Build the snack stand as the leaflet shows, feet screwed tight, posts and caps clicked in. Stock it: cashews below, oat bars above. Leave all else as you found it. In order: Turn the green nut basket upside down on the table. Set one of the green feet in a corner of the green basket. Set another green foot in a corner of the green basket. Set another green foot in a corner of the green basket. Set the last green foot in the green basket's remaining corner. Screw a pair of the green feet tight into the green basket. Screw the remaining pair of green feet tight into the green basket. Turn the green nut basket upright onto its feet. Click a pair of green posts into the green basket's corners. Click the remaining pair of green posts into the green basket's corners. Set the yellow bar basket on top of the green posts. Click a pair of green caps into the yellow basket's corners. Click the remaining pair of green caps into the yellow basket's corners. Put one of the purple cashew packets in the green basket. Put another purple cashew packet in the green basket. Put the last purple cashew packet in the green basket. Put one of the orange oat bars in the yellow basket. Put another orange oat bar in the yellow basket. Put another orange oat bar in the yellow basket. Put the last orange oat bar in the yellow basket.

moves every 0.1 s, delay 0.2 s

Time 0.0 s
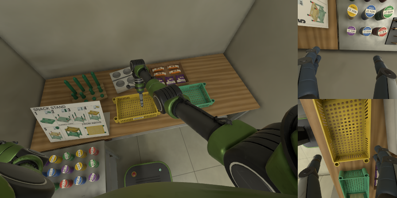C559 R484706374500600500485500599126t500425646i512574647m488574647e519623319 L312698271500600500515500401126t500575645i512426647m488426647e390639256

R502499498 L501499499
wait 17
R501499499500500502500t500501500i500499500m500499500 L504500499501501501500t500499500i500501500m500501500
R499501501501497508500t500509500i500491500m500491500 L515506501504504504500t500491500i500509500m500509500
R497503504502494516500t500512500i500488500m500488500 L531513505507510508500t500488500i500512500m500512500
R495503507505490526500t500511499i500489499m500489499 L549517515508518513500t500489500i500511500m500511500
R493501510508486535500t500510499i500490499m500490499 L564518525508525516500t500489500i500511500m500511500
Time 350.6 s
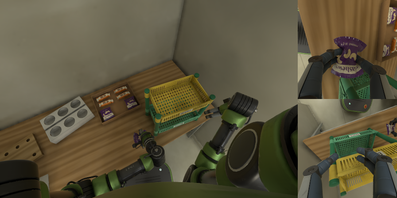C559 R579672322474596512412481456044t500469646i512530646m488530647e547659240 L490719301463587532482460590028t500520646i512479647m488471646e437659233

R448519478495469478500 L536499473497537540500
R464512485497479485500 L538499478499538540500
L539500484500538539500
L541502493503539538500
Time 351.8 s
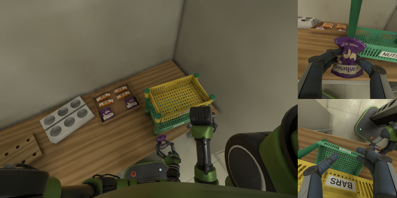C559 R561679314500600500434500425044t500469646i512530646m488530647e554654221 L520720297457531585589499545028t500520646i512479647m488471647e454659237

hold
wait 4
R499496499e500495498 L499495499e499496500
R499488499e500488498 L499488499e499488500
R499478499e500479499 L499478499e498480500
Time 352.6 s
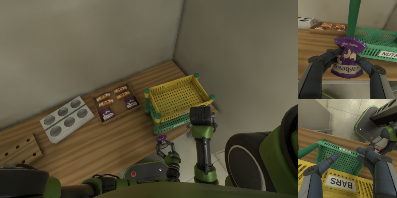C559 R561679314500600500434500425044t500469646i512530646m488530647e554654221 L520720297458531585589499545028t500520646i512479647m488470647e454659237

R499471499e500474500 L500472500e498474500
R499470500e500472500 L500470500e498472500
R499474500e500471498 L499474500e501472500
R500482500e500479498 L499482499e501479500
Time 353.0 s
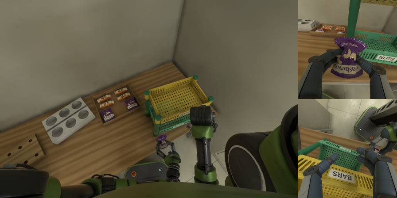C559 R561678314500600500434500425044t500469646i512530646m488530647e554654221 L520719297458531585589499545028t500520646i512479647m488470647e453659237

hold
hold
hold
hold
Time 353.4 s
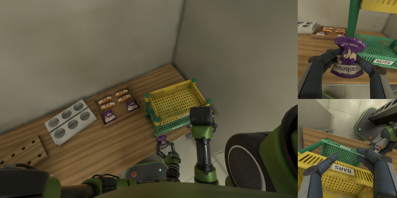C559 R561680314500600500434500425044t500469646i512530646m488530647e554654221 L520720297458531585589499545028t500520646i512479647m488470647e454659237

hold
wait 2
B501498497
B505491486
B511480470
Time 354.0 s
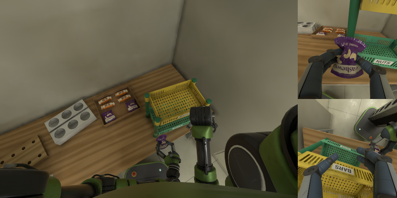C559 R561679314501600500434500425044t500469646i512530646m488530647e555654221 L520720297458531585589499545028t500520646i512479647m488470647e454659237

R502501501 B517469453
B522461442
B524457435
B523456435
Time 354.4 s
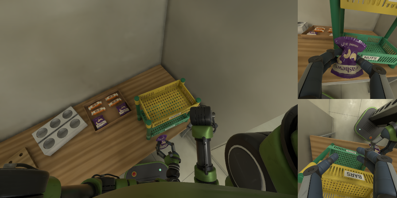C559 R562679315501600500434501425044t500469646i512530646m488530647e556654222 L521720297458531585590499545028t500520646i512479647m488470647e456659238

B520460441
B517469453
B511480468
B505491485
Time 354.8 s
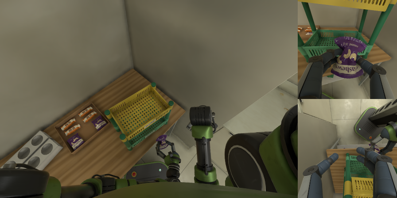C559 R560680313500600499434499425044t500469646i512530646m488530647e552654218 L519720295457531585589500545028t500520646i512479647m488470647e451659234

hold
hold
L498500500500501500500
L502500501
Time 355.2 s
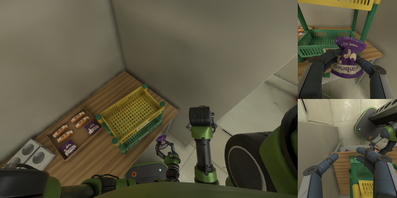C559 R560679314501600500434500425044t500469646i512530646m488530647e555654221 L519720297458531585589499545028t500520646i512479647m488470647e453659237

hold
hold
hold
hold
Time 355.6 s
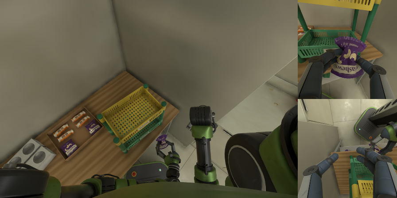C559 R561679314500600500434500425044t500469646i512530646m488530647e554654221 L520720296458531585590500544028t500520646i512479647m488470647e453659236

hold
hold
hold
hold
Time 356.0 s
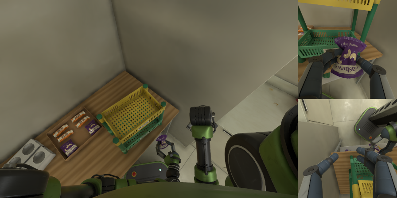C559 R561679314500600500434500425044t500469646i512530646m488530647e555654221 L520720297458531585590499544028t500520646i512479647m488470647e454659237

hold
hold
hold
hold
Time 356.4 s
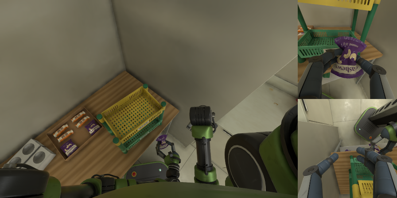C559 R561679314500600500434500425044t500469646i512530646m488530647e554654221 L520720297458531585590499544028t500520646i512479647m488470647e453659237

hold
R491499504 L499500505
R480500509 L498499511
R465500517 L497499522
R455500522 L495499529
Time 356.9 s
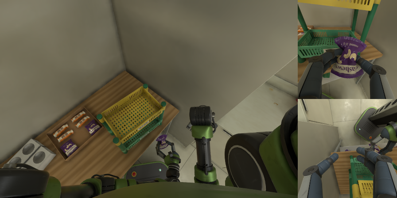C559 R560679315500600500434500425044t500469646i512530646m488530647e556655223 L520720297458531585590499544028t500520646i512479647m488470647e453659237

R455499522 L495499529
R461499519 L496500524
R475499511 L497499514
hold
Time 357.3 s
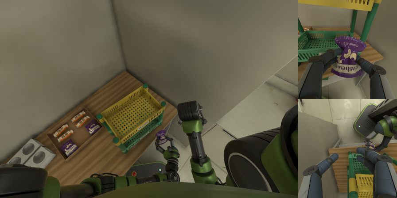C559 R547679321501600500434500425044t500469646i512530646m488530647e559657234 L519720306458531585590500544028t500520646i512479647m488470647e453659238

R495499500 L499499501
L500500499500500501500
L500500499
hold
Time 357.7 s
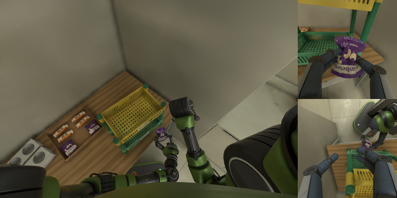C559 R542679323501600500434500425044t500469646i512530646m488530647e559658236 L518720308458531585590499544028t500520646i512479647m488470647e453659238

hold
hold
hold
R500500499
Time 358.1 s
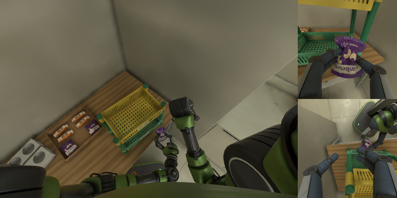C559 R542679323500600500434500425044t500469646i512530646m488530647e558658236 L518720308458531585590500544028t500520646i512479647m488470647e453659238

hold
hold
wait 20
L494498505504501501500
L487496512508501503500
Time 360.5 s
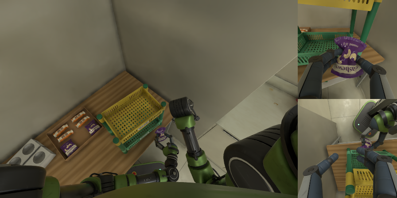C559 R542679323500600500434500425044t500469646i512530646m488530647e558658236 L518720308458531585590500544028t500520646i512479647m488470647e453659238

L478494520513501506500
L472493527516500508500
L468494531518499508500
L466496533517498508500
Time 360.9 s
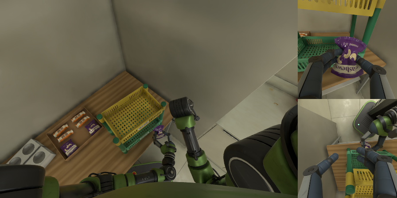C559 R542679323500600500434500425044t500469646i512530646m488530647e558658236 L513718314457519588590500544028t500520646i512479647m488470647e452659238

L465499533515497507500
L465502533512497506500
L466506533508496504500
L468510532504495502500
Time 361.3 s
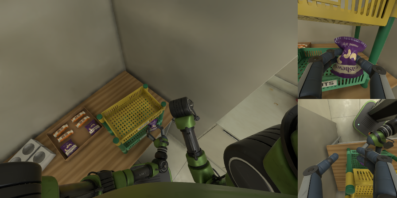C559 R542679323500600500434500425044t500469646i512530646m488530647e558658236 L502717325454500589589500546028t500520646i512479647m488470647e454659241

L471515529497494498500
L475518526491493495500
L481521521486493491500
R500499499 L487522517483493489500
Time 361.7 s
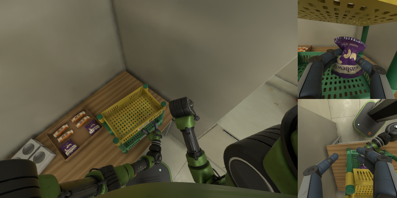C559 R542679323500600500434500425044t500469646i512530646m488530647e558658236 L492721335449500586586500551028t500520646i512479647m488470647e457658245

L492522512481494487500
L496521508480495487500
L499520505480496486500
L501519503481496485500
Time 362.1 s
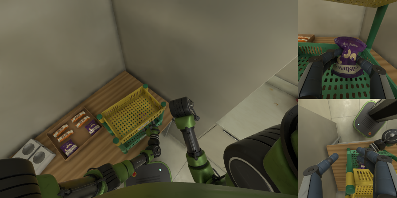C559 R542679323500600500434500425044t500469646i512530646m488530647e558658236 L488729340444523579582500558028t500520646i512479647m488470647e455658245

L502518503481496485500
L503517502481496485500
L504517501481496485500
L505517501481497485500
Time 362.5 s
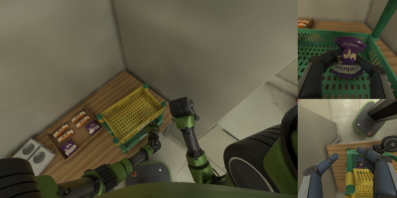C559 R543679323500600500434500425044t500469646i512530646m488530647e558658236 L489736341446548569579500562028t500520646i512479647m488470647e453659244

L504515501484497487500
L504512501487498489500t500499500i500501500
L503507500492499492500t500505500i500496500m500497500
Lt500516500i500486500m500491500
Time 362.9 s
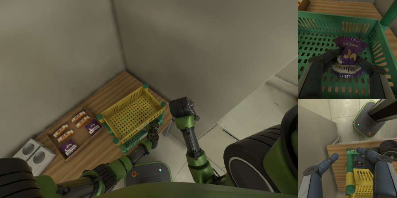C559 R543679323500600500434500425044t500469646i512530646m488530647e558658236 L490741341453567557576500564028t500520646i512479647m488470647e452659245

L500501499498500498500t500522500i500480500m500488500
Lt500518500i500482500m500490500
hold
hold
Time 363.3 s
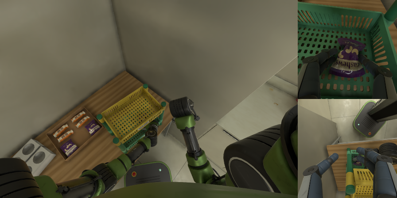C559 R543679323500600500434500425044t500469646i512530646m488530647e558658236 L491743341455572554576499565062t500540646i512462647m488460647e452659245

hold
L500498499501500501500m500499500
L499495498504500503500
L498492498508501506500
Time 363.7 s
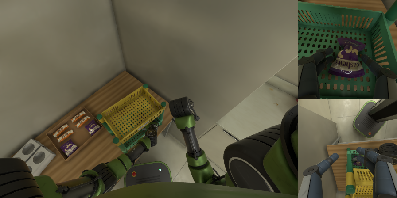C559 R543679323500600500434500425044t500469646i512530646m488530647e558658236 L491743341455571554576499565069t500544646i512457647m488458647e452659245

L496488497512502510500
L495484497516503513500
L495482496519504515500
L496480496520504515500
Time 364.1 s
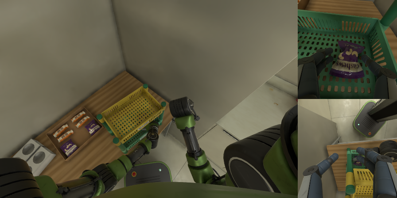C559 R543679323500600500434500425044t500469646i512530646m488530647e558658236 L490739341450561562577500563069t500544646i512457647m488457647e452659244

L498479496521504515500
L499478496521504515500
L500478494521505515500
L501478492521505515500
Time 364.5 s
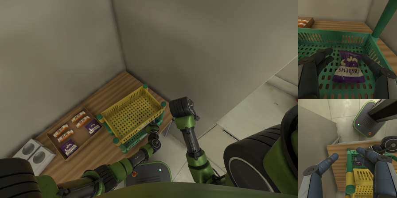C559 R543679323500600500434500425044t500469646i512530646m488530647e558658236 L489732340444537575580500560070t500544646i512457647m488457647e453659245

L504477488521506514500
L509475484520507513500
L515475478518507511500
L522476472514507508500
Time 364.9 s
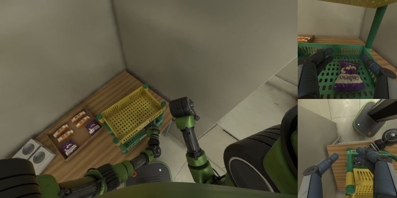C559 R542679323500600500434500425044t500469646i512530646m488530647e558658236 L490725337446510583584500555070t500544646i512457647m488457647e456658245

L529480466508507504500
L534485462501507500500
L538491460493506497500
L539495459487505494500
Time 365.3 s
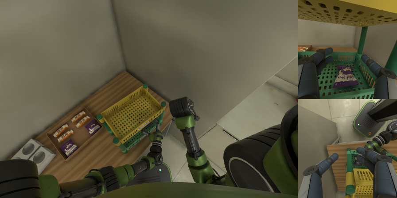C559 R542679323500600500434500425044t500469646i512530646m488530647e558658236 L498718328453497588588499547070t500544646i512457647m488457647e455659242

L539500459483503492500
L538504460480503491500
L532506465481502491500
L525506472484501492500
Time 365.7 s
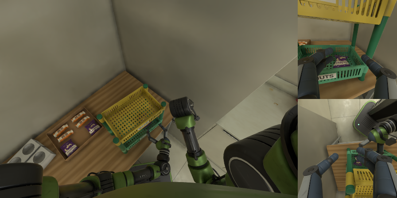C559 R543679323500600500434500425044t500469646i512530646m488530647e558658236 L511717316457515589590500544070t500544646i512457647m488457647e452659239

L516504482489501495500
L509502490494500497500
hold
hold
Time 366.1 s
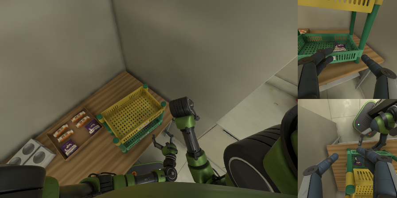C559 R542679323500600500434500425044t500469646i512530646m488530647e558658236 L518719309459530586590500543070t500544646i512457647m488457647e451659238

hold
hold
L495482495496497493500t500502500i500498500m500498500
L491464490492494485500
L485443486486489476500m500498500
